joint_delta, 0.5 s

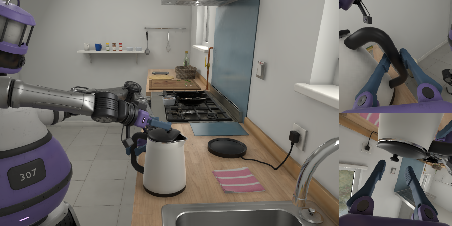R joints 124 -17 -120 64 13 18 -60, 488 315 248, 14 89 -42, -99 15 0, 47. L joints 101 99 -126 118 5 51 -125, 372 295 115, 34 -94 2, -93 -34 -13, 21. Torso joints 217. Camera 1018 -247 536, -62 72 -31, 75 66 1

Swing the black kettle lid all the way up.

R455432486401490521508496 L481495506495511503570479
